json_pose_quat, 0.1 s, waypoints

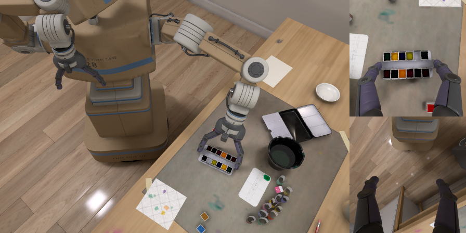R 312 -44 121, 0 0 -100, 0 100 0, 126, tips 0 -74 146, 0 74 147. L 575 396 17, 42 -27 -87, -54 -84 0, 114, tips 0 66 147, 0 -65 148. Camera 884 219 802, -52 5 -85, 10 100 0
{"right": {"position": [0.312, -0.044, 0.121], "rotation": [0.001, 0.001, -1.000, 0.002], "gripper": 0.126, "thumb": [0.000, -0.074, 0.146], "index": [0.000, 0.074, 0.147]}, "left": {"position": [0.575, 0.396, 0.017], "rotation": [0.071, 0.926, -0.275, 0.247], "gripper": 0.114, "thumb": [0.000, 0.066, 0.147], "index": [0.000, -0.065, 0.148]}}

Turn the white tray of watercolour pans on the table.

{"right": {"position": [0.311, -0.044, 0.121], "rotation": [0.000, 0.000, -1.000, 0.001]}, "left": {"position": [0.573, 0.395, 0.014], "rotation": [0.073, 0.926, -0.277, 0.247], "gripper": 0.099, "thumb": [0.000, 0.054, 0.149], "index": [0.000, -0.047, 0.150]}}
